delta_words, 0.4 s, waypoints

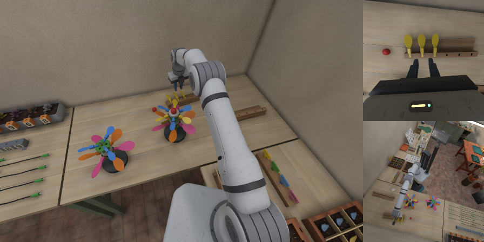R -20 662 747, -3 100 7, 90 0 44, 26. Base. Head 11 53. Camera 801, 0 80 60, 100 0 0

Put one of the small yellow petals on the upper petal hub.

R right 37 down 45 away 25 tipaway 1 cw 2 tipleft 1 B500500500
